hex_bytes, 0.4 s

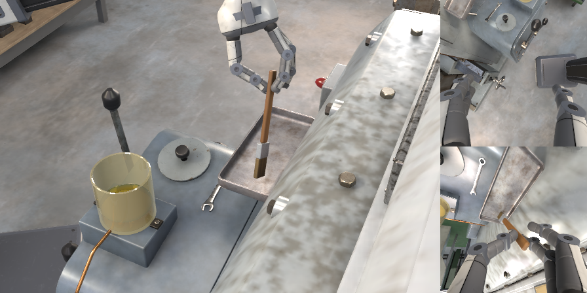R 67 512 726, 26 86 -43, 97 -22 15, 7, tips 0 -2 142, 12 31 147, -12 14 146. L -172 474 1071, 13 95 -28, -99 13 -4, 126, tips 0 75 145, 12 -74 147, -12 -74 147. Camera 1693, -1 66 75, 100 1 0

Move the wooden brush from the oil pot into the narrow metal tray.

A829349A47708C381DFFF800800800800800800800800800800800800800800800000800800800800800800800800800
